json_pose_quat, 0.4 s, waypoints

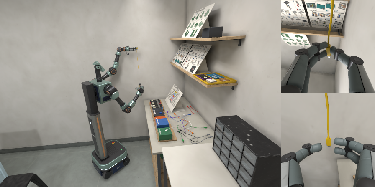R 629 -92 1101, 60 78 -15, 79 -61 0, 24, tips 0 -21 129, 12 20 131, -12 20 131. L 643 -70 1668, 71 -71 -2, 71 71 0, 3, tips 0 12 145, 12 -9 147, -12 -8 146. Base. Camera -716 -1699 1800, 60 72 -35, 74 -66 -8
{"right": {"position": [0.629, -0.092, 1.101], "rotation": [0.286, -0.680, -0.336, -0.586], "gripper": 0.024, "thumb": [0.000, -0.021, 0.129], "index": [0.012, 0.020, 0.131], "middle": [-0.012, 0.020, 0.131]}, "left": {"position": [0.643, -0.070, 1.668], "rotation": [0.647, 0.273, 0.660, -0.269], "gripper": 0.003, "thumb": [0.000, 0.012, 0.145], "index": [0.012, -0.009, 0.147], "middle": [-0.012, -0.008, 0.146]}, "base": [0.000, 0.000, 0.000]}

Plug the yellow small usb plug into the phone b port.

{"right": {"position": [0.650, -0.064, 1.098], "rotation": [0.286, -0.679, -0.341, -0.583], "thumb": [0.000, -0.022, 0.129]}, "left": {"position": [0.641, -0.071, 1.669], "rotation": [0.647, 0.273, 0.659, -0.269], "gripper": 0.000, "thumb": [0.000, -0.001, 0.140], "index": [0.012, 0.001, 0.142], "middle": [-0.012, 0.002, 0.142]}}
